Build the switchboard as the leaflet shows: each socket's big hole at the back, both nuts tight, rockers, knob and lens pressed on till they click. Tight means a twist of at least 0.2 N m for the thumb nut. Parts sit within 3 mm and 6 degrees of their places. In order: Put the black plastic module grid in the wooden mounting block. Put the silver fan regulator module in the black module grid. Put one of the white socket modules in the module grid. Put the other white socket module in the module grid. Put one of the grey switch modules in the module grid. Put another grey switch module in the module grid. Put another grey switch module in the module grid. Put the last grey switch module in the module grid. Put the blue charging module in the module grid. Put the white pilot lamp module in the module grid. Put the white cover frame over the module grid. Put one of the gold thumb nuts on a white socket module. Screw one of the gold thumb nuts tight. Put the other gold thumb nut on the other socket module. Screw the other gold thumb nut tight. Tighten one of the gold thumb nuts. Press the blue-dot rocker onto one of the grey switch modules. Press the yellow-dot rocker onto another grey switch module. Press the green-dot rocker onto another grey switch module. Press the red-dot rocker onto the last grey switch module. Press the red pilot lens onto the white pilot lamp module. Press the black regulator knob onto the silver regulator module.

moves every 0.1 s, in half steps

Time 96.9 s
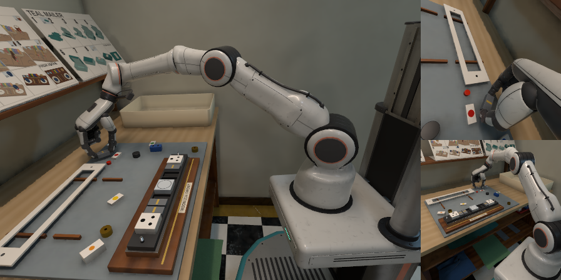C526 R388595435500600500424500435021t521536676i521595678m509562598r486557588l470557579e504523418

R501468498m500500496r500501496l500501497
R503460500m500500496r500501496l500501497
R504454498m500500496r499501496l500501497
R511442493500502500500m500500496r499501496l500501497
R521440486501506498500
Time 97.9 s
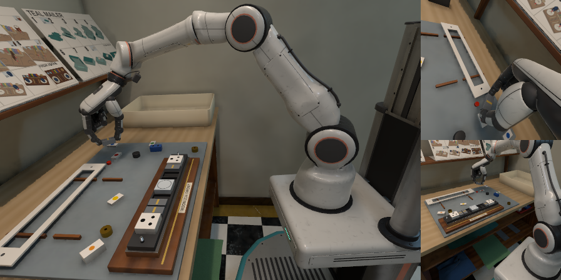C526 R404579425500600500414500449022t521536676i521595678m509564589r486561580l469559572e521500408

R580496446501522498500
R587496444500524500500
R588498442498526499500
R588500442500526497500
R590500441500526497500
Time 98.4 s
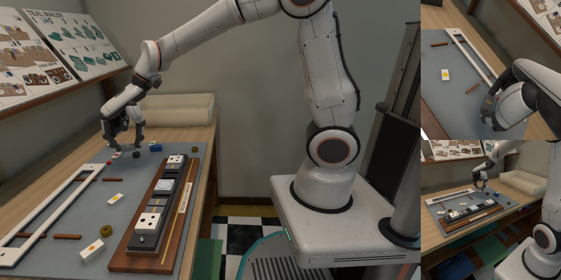C526 R427579410499600500404499472023t521536676i521595678m509564589r485561580l469559572e548484394

R591498439500526497500
R588498442500524497500
R591498442500526497500
R588498442500526497500
R584498444501524496500
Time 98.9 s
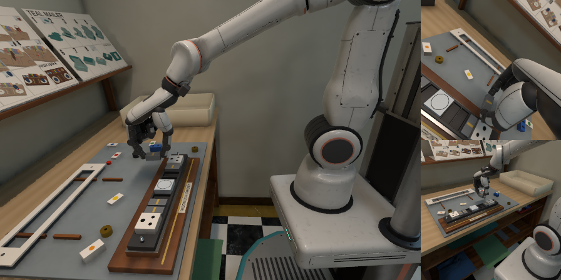C526 R449579396499600499400499495023t521536676i521595678m509564589r485561580l469559572e578481384

R574504451501522496500
R558516462500516497500
R537526476500510497500
R516532490
R504526498
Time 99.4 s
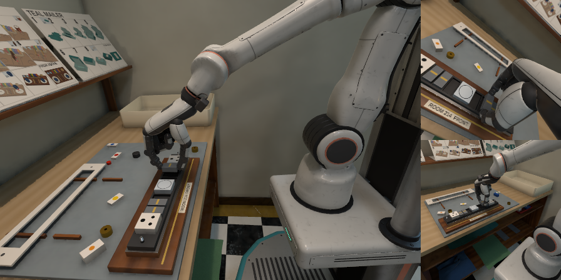C526 R462584387499600500400499509023t521536676i521595678m509564589r485561580l469559572e593483383

hold
hold
hold
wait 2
R499500502
hold
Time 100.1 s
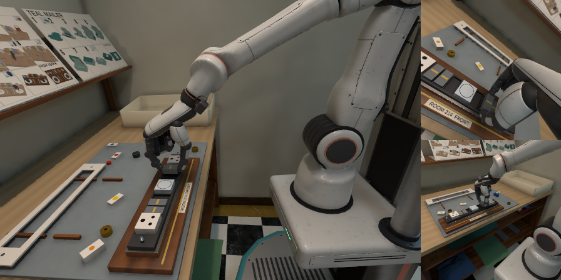C526 R462585387500600500400500508023t521536676i521595678m509564589r485561580l469559572e591483383

R499500502
hold
hold
R500504500501500498500
R497506500
R497506500500502500500
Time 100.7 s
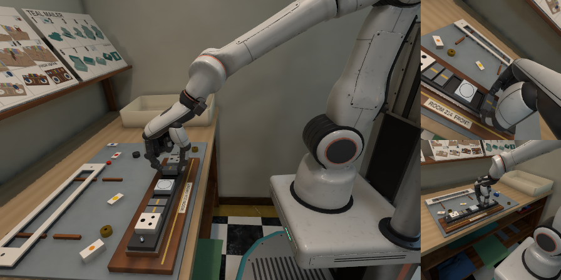C526 R462586387501600500400501508023t521536676i521595678m509564589r485561580l469559572e590482384

R500506500
R503506500500500500500
R502506501
hold
R500504500
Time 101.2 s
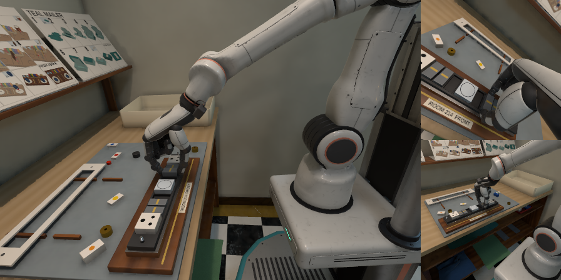C526 R462588387501600500400501509023t521536676i521595678m509564589r485561580l469559572e589482384

hold
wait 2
Rt500510498i501491498
Rt500499500i500499500
Ri500501500
Rt500499500i500502500
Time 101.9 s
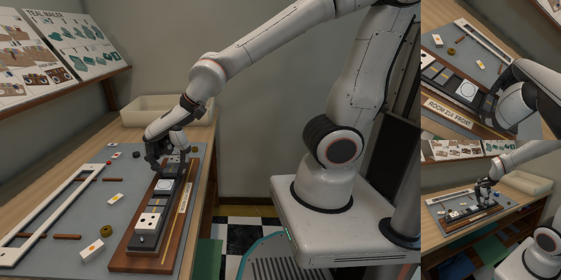C526 R462588387501600500400501509025t521533676i521596678m509564589r485561580l469559572e589482384

Rt500499500i500502500
Rt500498500i500502500
Rt500495500i500506500m500498506r500497504l501498504
Rt500497500i500507500m500497510r500498504l500498504
Rm500498511r500498509l501497508
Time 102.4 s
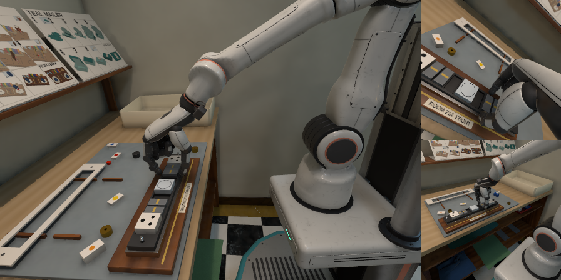C526 R462588387501600500400501509031t521530676i521602678m509563593r485559582l469558575e589482384

Ri500501500m500500509r500499506
R502490501r500500503l500500504
R502472501m500501503r500500503l501500503
R493458515
R482454539500498500500r500500503l501500502
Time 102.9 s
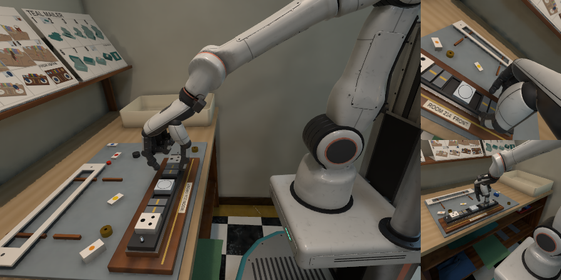C526 R462584387500600500400500509033t521529676i521605678m509562604r486558591l470556583e591483383

R473466563500496500500r500499502l500500502
R466484582500496500500m499500501r500499502
R463498593500496500500
R460502596500494500500m500500501
R462500594i500499500
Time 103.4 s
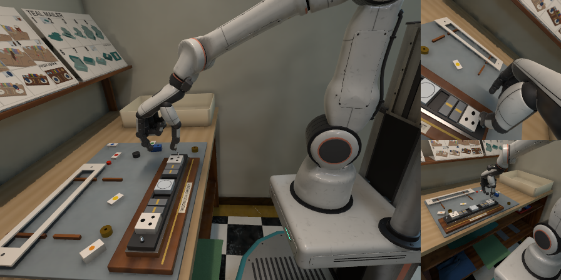C526 R452579410501600499400501504033t521530676i521605678m509562605r486557594l469555585e577481383

R460500596502496501500
R463500593502494501500
R463500593
R461502592503496502500
R465508584503496502500
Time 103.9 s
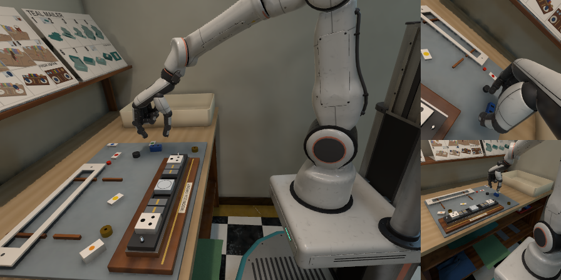C526 R441579436501600499400501499032t521530676i521604678m509562605r486557594l469555585e558482393

R473524567502496501500
R485542542
R494550518
R500544503
R502532497
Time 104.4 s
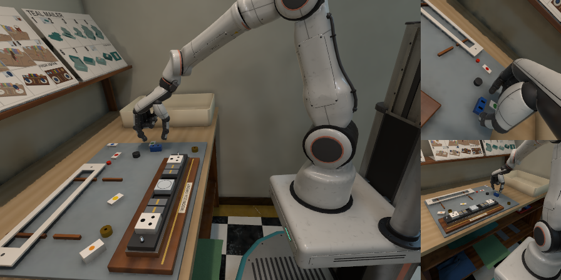C526 R436588446501600499400501497032t521530676i521604678m509562605r486557594l469556585e549485401

hold
hold
hold
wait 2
R501498498
hold
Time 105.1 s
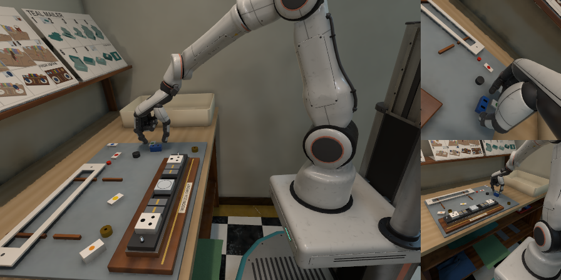C526 R436591446501600500400501497032t521530676i521604678m509562605r486557594l469556585e548485401

hold
R501510498500500503500
R501522498
R503526500
R503522500
R503516500
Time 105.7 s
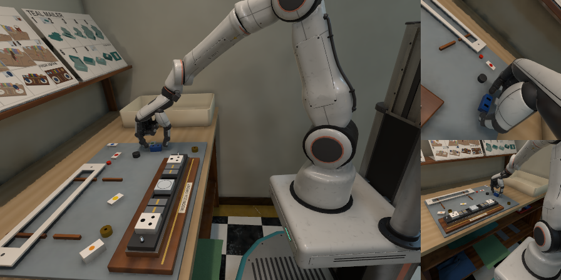C526 R436596446500600500400500497032t521530676i521604678m509562605r486557594l469556585e547486402

R501510498
hold
hold
hold
Rt500504500i500496500
hold
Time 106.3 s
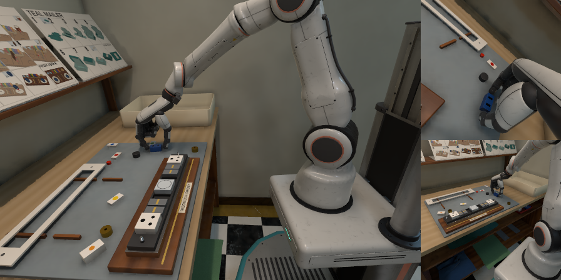C526 R436598446499600500400499497029t521532676i521602678m509562605r486557594l469556585e547486402

Rt500504500i500496500
Rt500503500i500496500
Rt500503500i500496500
Rt500503500i500496500
Rt500499500i500499500
Rt501506499i501493499m500500498r500500499l501500498
Rt501513497i502486497m500499495r500500496l501500496
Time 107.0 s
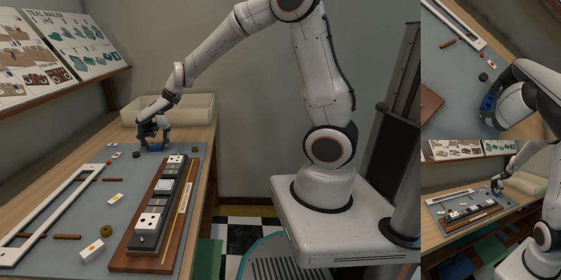C526 R436598446499600500400499497023t521535676i522598678m509562605r486557593l470555585e547486402

Rt501518496i502482496r500500496
Rm500500495r500500496l501501496
R501494498t502519496i502482495m500500495r500500496l501501496
R501488498m500500496r500501496
R501482498m500500496r500501496l500501497
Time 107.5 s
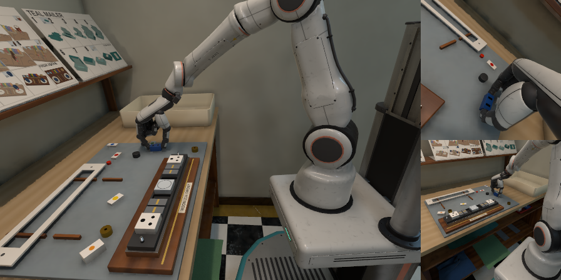C526 R436597446499600500400499497021t521537676i522596678m509561597r486557586l470557578e547486402

R503478500m500500496r500501496l500501497
R502472501m500500496r500501496l500501497
R500464500m500501496r500501497l500501497
R501456498
R505448491m500502498r499502498l500501498
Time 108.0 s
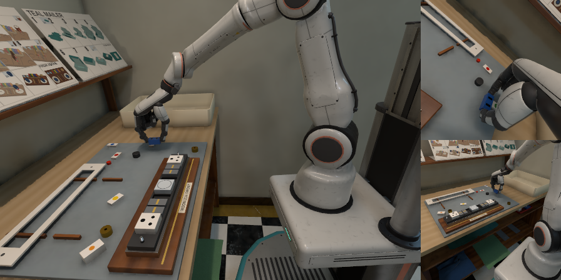C526 R436590446499600500400499498021t521536676i522596678m509562591r486559581l469558574e550485400

R510440477
R520448452500502500500
R531472422498504499500
R536490406498506499500
R538498400
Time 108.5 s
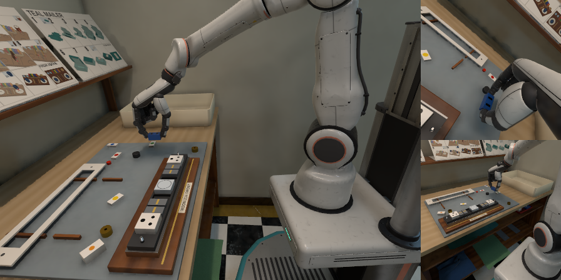C526 R441579433499600500400499500022t522536676i522596678m509564589r486560580l469559572e563481390

R539498401501504498500
R541500400500504497500
R538498400498504499500
R538498400498504499500
R538498400498504499500
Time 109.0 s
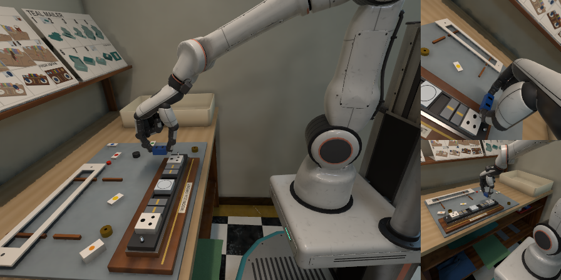C526 R452579405499600501400499505022t522536676i522596678m509564589r486560580l469559572e582481382

R538500403497504498500
R534504412
R528510425497502498500
R520520449
R509528479
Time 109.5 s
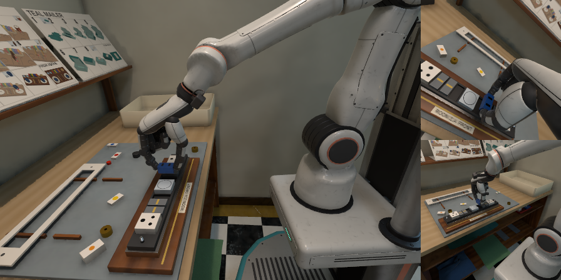C526 R462581381500600501400500508022t522536676i522596678m509564589r486560580l469559572e593483385

R501526496498500499500
hold
hold
hold
hold
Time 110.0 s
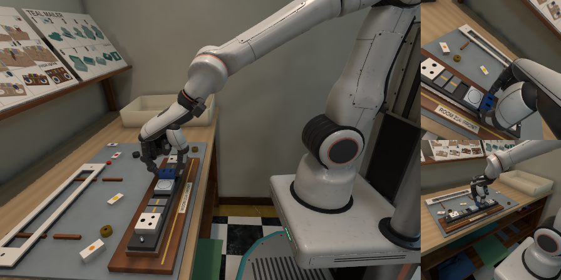C526 R462584381500600500400500508022t522536676i522596678m509564589r486560580l469559572e591483385

hold
R500500503
hold
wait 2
R500504500
R500508500499502502500
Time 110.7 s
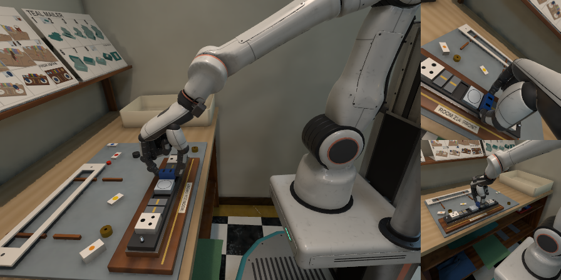C526 R462585381500600500400500508022t522536676i522596678m509564589r486560580l469559572e591483385

R500508500
R502506501
R500504503
R499506502
R500508500
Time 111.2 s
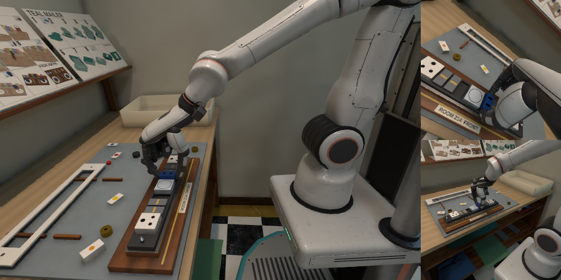C526 R461587381500600500400500509022t522536676i522596678m509564589r486560580l469559572e590482385

R502510501
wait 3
R500500500t501514497i502487497r500501499
Rt500505499i500496499r500501500
Rt500499500i500501500r500499500
Rt500499500i500501500r500499500
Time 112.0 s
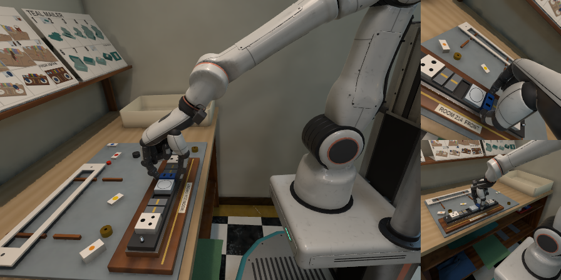C526 R462588381500600500400500509024t521535677i521598678m509564589r486560580l469559572e590482385

Rt500498500i500501500
Rt500498500i500502500
Rt500494500i500505500m500499502r500500502l500499502
Ri500505500m500499508r500499502
Rt500497500i500503500m500499508r500498508l500499506
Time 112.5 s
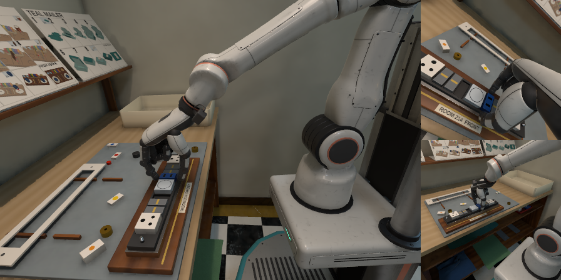C526 R461588381500600500400500509032t521529677i521603678m509562595r486559582l468558574e590482385

Rm499500509r500499506l501499504
R502496501m499500508r500499504l501498507
R500480500r500500503l501498505
R498462496500498500500m500500503r500500503l501499505
R486456479500488500500m500500502r500500503
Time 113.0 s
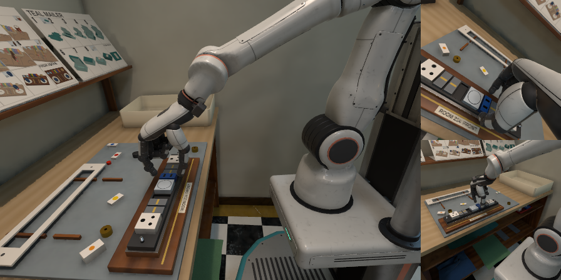C526 R461584381499600500400499508033t521529676i522604678m509562604r486558590l469556583e591483385

R472460461500476500500r500500503l501500502
R462478448501468498500r500500503
R459492442500464500500
R457500438497464500500
R457500438497464500500
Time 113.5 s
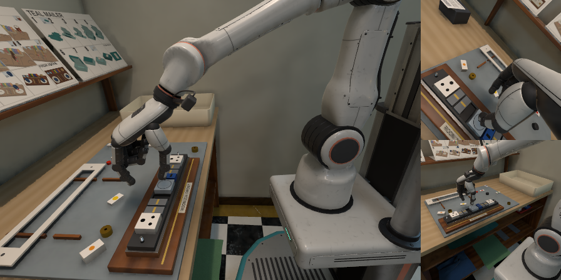C526 R451579365500600501403500476033t521529676i522604678m509562605r486557593l470556585e581481385

R457500438497464500500
R459500439497464500500
R459500439496464502500
R457500438496464502500
R457500438497464500500
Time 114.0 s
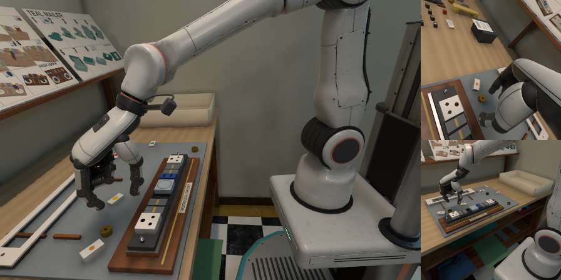C526 R439579348501600501417501444033t521529676i522604678m509562605r486557593l470556585e562481384

R459500439497466500500
R459504439496466502500
R462512442496466502500
R471530457497474500500
R481548472497484500500
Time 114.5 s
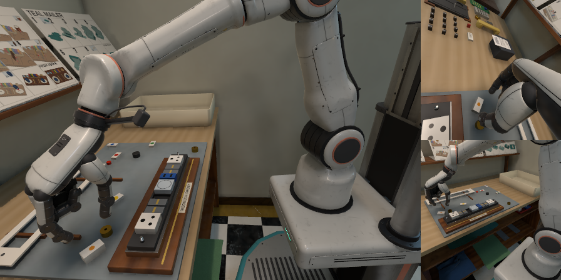C526 R429584333501600501436502423033t521529676i522604678m509562605r486557593l470556585e543485380

R491552488
R498542496
R502524501
R503508502
R502498504499500502500
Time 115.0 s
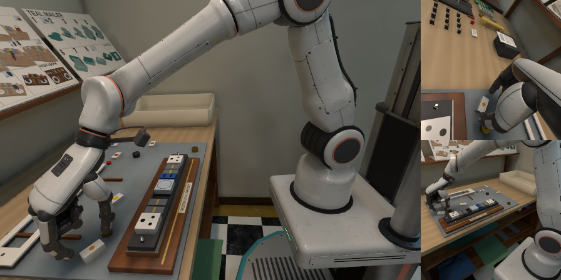C526 R428591332500600500437501422033t521529676i522604678m509562605r486557593l470556585e538487379

hold
R502498501
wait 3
R504496501
hold
hold
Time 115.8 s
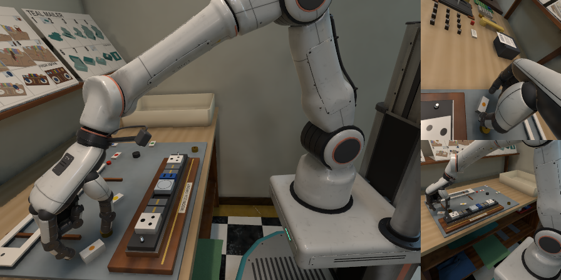C526 R429591332500600500437500422033t521529676i522604678m509562605r486557593l470556585e539487379

hold
R502510501
R503522502
R503528502501500498500
R502522501
R502516501
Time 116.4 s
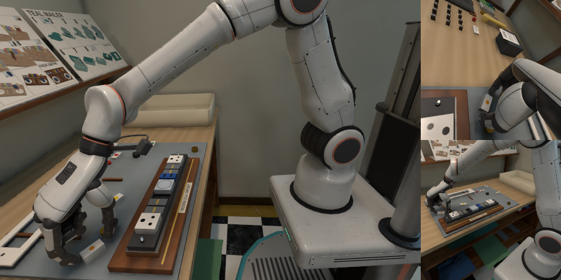C526 R429596332501600501438501422033t521529676i522604678m509562605r486557593l470556585e537488379

R503510502
hold
R502498501
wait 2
Rt500503500i500498500
Rt500505500i500495500
hold
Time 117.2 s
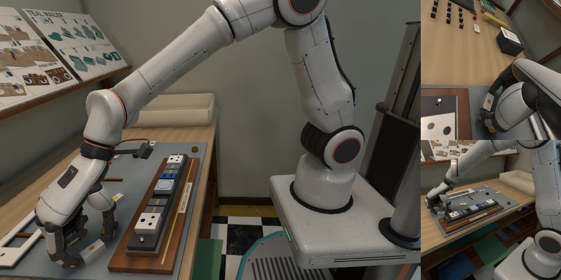C526 R429598332501600501437501422029t521532676i522602678m509562605r486557593l470556585e536488379

Rt500504500i500495500
Rt500504500i499495500
Ri499495500
Rt500499500i500499500
R502494501t500506498i501492498m500500498r500500499l500500498
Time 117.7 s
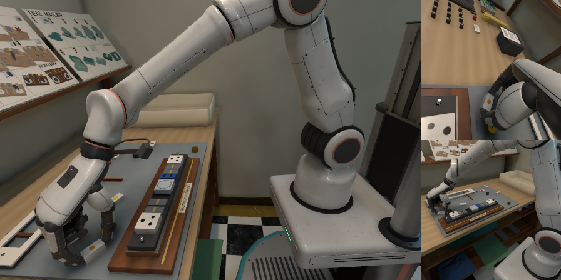C526 R429598332501600501437501422024t521535677i521598679m509562605r486557593l470556585e536488379

R502490501t501514497i502485496m500500495r500500496l500500496
R502484501t501519496i502482496r500500496l501500496
R503482500i502483496m500500495r500500496l501501496
R503476500m500500496r500500496l501501496
R502470501i502482495m500500496r500501496
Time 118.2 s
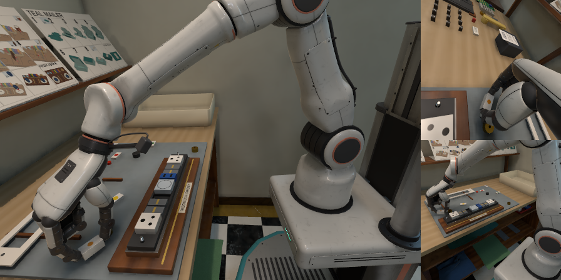C526 R429594332501600501437501422021t521537676i522596678m509562598r486557587l470556579e538488379

R502458501t502518496m500500496r500501496l500501497
R503450502m500500496r499501496l500501497
R511444511500508500500m500500496r499501496l500501497
R521444522500516500500m500501496r499501497l500501497
R531460529500526500500
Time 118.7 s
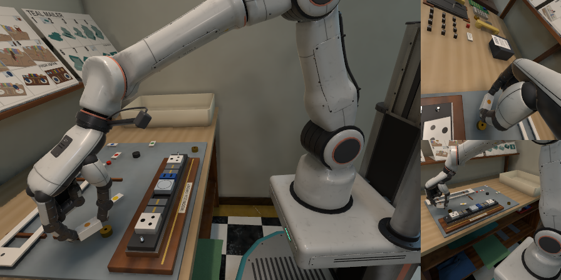C526 R430583334501600500434501425021t521537676i521596678m509562592r486559582l469558574e546485380

R537480534500532500500m500502498r500502498l500501499
R542494538500534500500
R543498539500536500500
R543500539501536498500
R543500539503536500500
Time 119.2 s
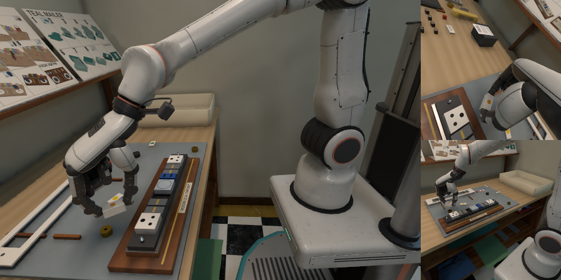C526 R441579344500600499412500452022t521537676i521596678m509564589r486560580l469559572e564481383

R542498538503534500500
R542498538503534500500
R542500541504536498500
R540500539504536498500
R542500538501534498500
